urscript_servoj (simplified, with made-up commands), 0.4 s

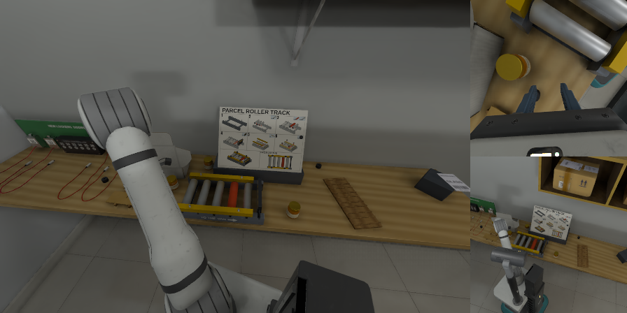R joints 35 31 109 -17 42 -72, 441 -324 68, -13 -14 -98, -76 66 0, 44. Torso joints 515. Base. Head -70 39. Camera -48 70 698, 26 -73 -63, -94 -34 0
servoj([0.6192, 0.5436, 1.9079, -0.2896, 0.7339, -1.2561])
rq_move(152)
set_torso([0.515])
set_base([0.000, 0.000, 0.0000])
set_head([-1.2263, 0.6765])

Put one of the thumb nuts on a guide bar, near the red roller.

servoj([0.6428, 0.6058, 1.7946, -0.0604, 0.7411, -1.5606])
set_base([0.000, 0.000, -0.0002])
set_head([-1.2238, 0.6766])
